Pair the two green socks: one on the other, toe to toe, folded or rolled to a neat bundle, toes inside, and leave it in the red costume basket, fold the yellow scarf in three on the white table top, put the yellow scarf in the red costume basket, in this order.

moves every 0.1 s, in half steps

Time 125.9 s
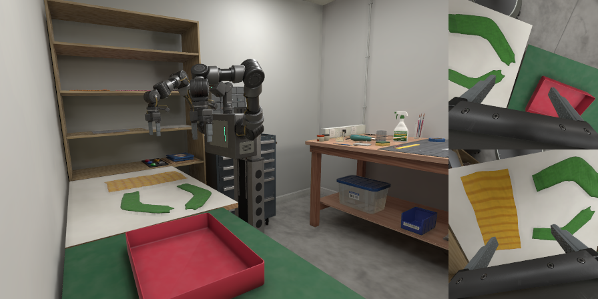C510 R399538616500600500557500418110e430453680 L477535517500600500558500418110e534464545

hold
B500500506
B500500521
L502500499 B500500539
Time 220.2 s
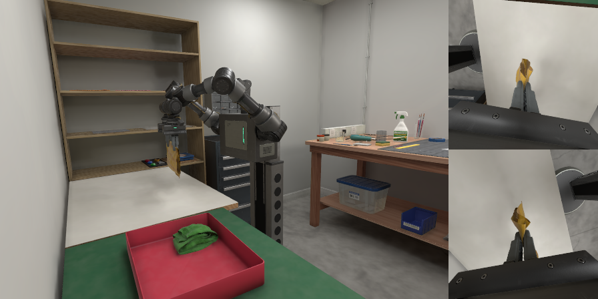C510 R424553600500600500593500538005e425472666 L440553563500600500408500462002e502470554

B500500578
R502500499 B500500580
B500500581
R502498500498498500500 B500500582
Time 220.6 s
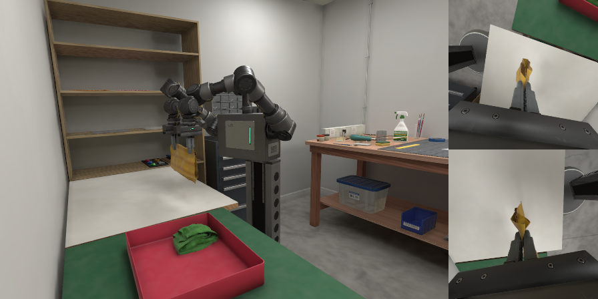C510 R439553572500600500580500559005e424472636 L464553540500600500420500440002e526470546

B500500584
B500500585
B500500586
B500500587
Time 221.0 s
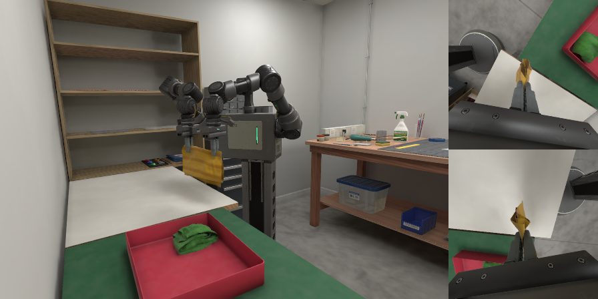C510 R461553547500600500562500579005e430472606 L494553523500600500438500422002e552470545

B500500588
R502500500 L502498500 B500500586
B500500585
B500500585
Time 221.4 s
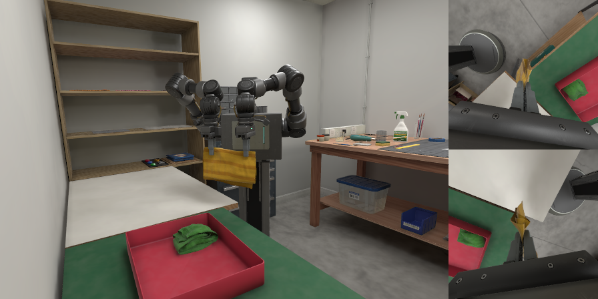C510 R490553528500600500539500592005e444472577 L528553513500600500460500408002e578470550

B500500585
B500500584
B500500581
B500500581
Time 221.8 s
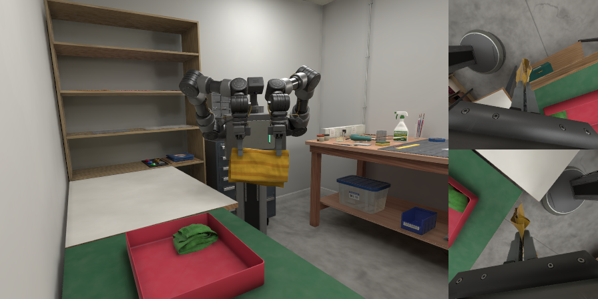C510 R522553518500600500515500599005e465472553 L562553513500600500485500401002e601470561

B500500579
B500500577
B500500574
B500500570
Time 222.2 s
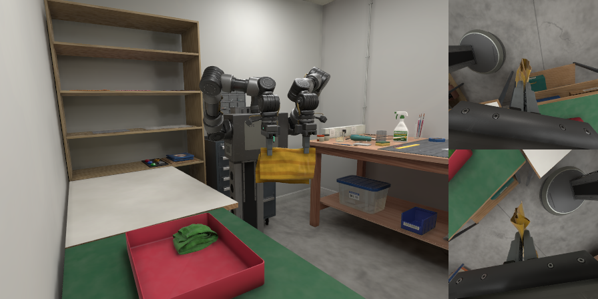C510 R552553516500600500491500600005e489472537 L592553520500600500508500400002e620470577

B500500568
B500500565
B500500563
B500500559
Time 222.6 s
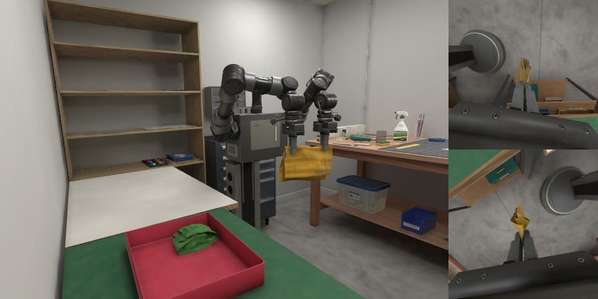C510 R577553520500600500472500596005e512472528 L616553532500600500528500404002e632470593

R498500500 B500500555
L498500500 B500500551
B500500548
B500500544
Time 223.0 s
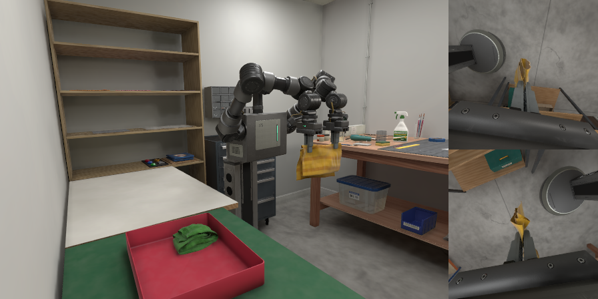C510 R596553526500600500458500591005e531472524 L632553544500600500542500409002e639471608

B500500540
B500500535
R498498500 B500500531
B500500527
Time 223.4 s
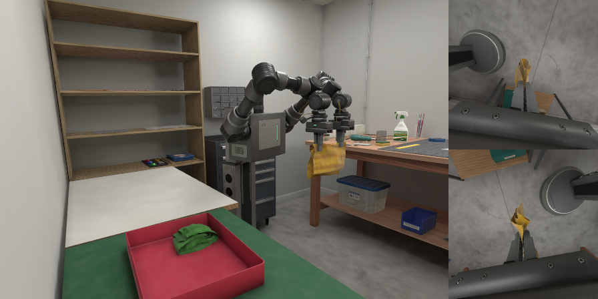C510 R608553532500600500448500586005e545472523 L642553554500600500551500414002e643471618

R498500500500502500500 L498500500 B500500522
B500500517
R498500500 L499500498 B500500513
B500500508
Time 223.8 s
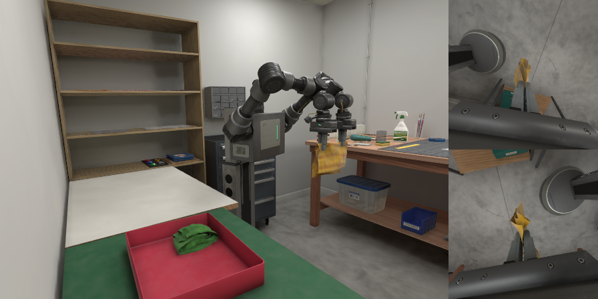C510 R613553535500600500445500583005e552472523 L647553558500600500556500417002e644471624

L498498500
B503500497
B510500491
B518500483
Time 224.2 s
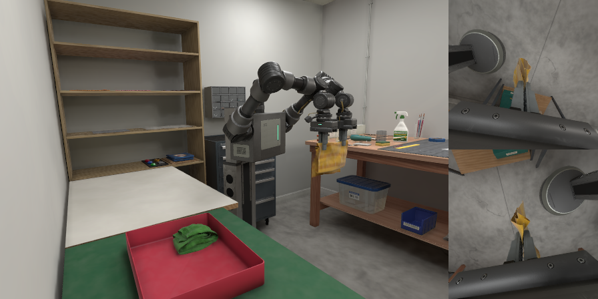C510 R613553533500600500446500584005e552472522 L647553556500600500554500416002e645471622

L503504495 B525500476
R501504494 L501504494502500500500 B532499469
B538499463
B545498457
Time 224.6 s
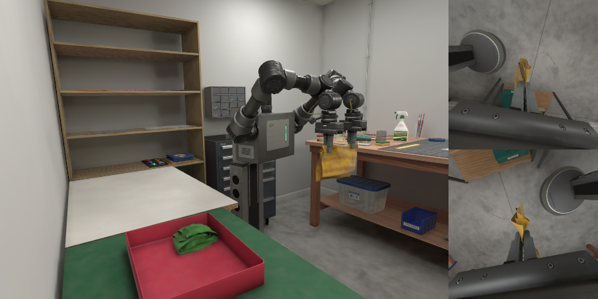C510 R612553516500600500455500589005e550472512 L648553535500600500546500411002e652471603

B550498452
L501502496 B555497447
R501502496 B559497445
B564497440
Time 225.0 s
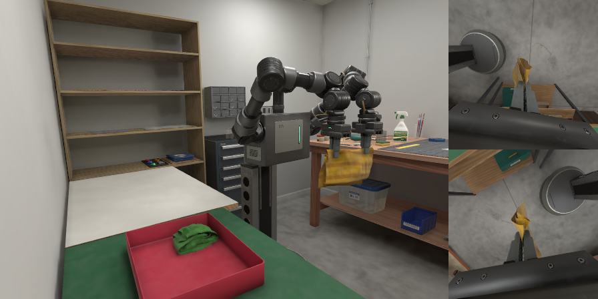C510 R607553489500600500470500595005e546472496 L645553502500600500531500405002e660471570

B567496438
R499500498 L499500498500502500500 B569496434
B570496435
B572495433
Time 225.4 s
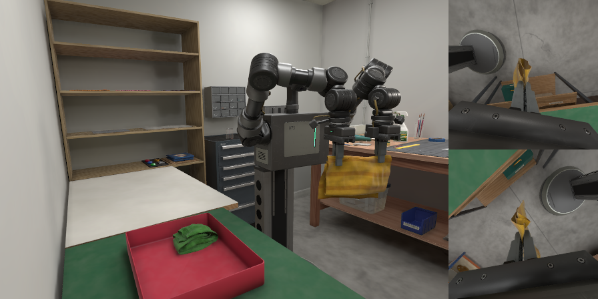C510 R595553456500600500490500599005e536472476 L635553461500600500510500401002e663471526

R498500500 B570495434
B570495435
B567496439
B566496440
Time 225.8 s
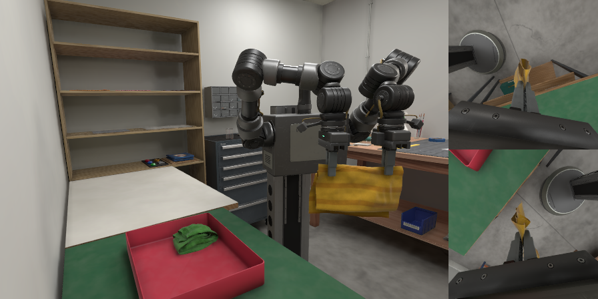C510 R576553428500600500510500600005e523472459 L617553425500600500490500401002e657471482

B562496442
B558496445
B554497451
B549497457
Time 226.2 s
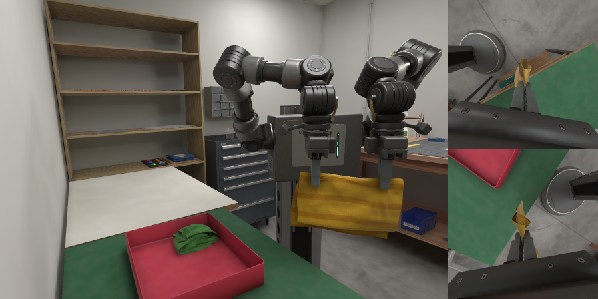C510 R557553407500600500526500597005e509472447 L596553397500600500474501404002e645471446

B542498461
B536498467
L503498505 B529499474
R501498502 B521499481
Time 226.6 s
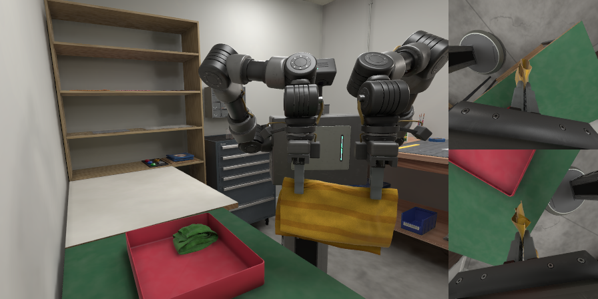C510 R544553396501600500535500594005e499472440 L582553383500600501465501407002e634471425

B515499486
R505498503 L503498503 B507499493
hold
B501499497
